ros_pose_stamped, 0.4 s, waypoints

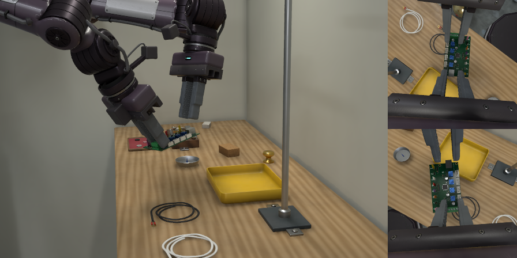R 599 78 135, 20 51 -84, 97 -23 9, 19. L 614 161 174, 0 -32 -95, -97 22 -8, 19. Camera 1192 -616 375, -57 78 -24, 81 58 -3
right_pose: {position: {x: 0.5994, y: 0.0779, z: 0.1347}, orientation: {x: -0.745, y: -0.604, z: -0.246, w: 0.140}}
right_gripper: {position: 0.0193}
left_pose: {position: {x: 0.6137, y: 0.1608, z: 0.1736}, orientation: {x: 0.610, y: -0.776, z: 0.127, w: 0.098}}
left_gripper: {position: 0.0190}

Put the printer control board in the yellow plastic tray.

right_pose: {position: {x: 0.5994, y: 0.0779, z: 0.1350}, orientation: {x: -0.745, y: -0.604, z: -0.247, w: 0.140}}
right_gripper: {position: 0.0000}
left_pose: {position: {x: 0.6185, y: 0.1630, z: 0.1469}, orientation: {x: 0.610, y: -0.776, z: 0.127, w: 0.097}}
